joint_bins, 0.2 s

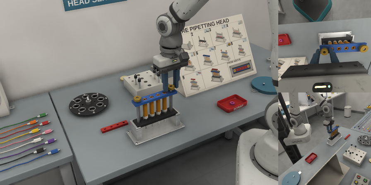R joints 28 11 125 0 44 -163, 411 -191 175, 0 0 -100, 71 71 0, 32. Torso joints 484. Base. Camera 234 622 665, 29 -80 -52, -95 -31 -6

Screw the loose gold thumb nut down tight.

128 128 128 128 128 122 74 128 128 128 128
